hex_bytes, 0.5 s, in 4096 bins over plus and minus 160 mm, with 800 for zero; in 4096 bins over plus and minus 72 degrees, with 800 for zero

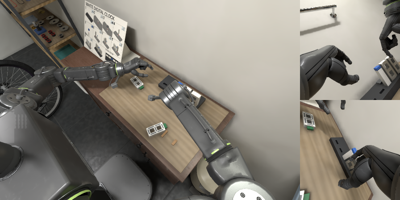R 54 554 343, 2 100 -1, 25 0 97, 39, tips 13 4 104, 13 74 106, 6 36 62, -8 34 55, -18 32 49. L -54 515 477, 79 61 3, -59 78 -20, 20, tips 13 -16 104, 13 -62 105, 5 -36 63, -8 -33 55, -18 -33 50. Base. Camera 696, -8 85 53, 100 9 0

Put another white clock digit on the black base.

A8C44FB177F680D52983A8008008008008008008008008008008008007F980C818800800800800800800BEA800800800800800800800800800800800800800800800800800800
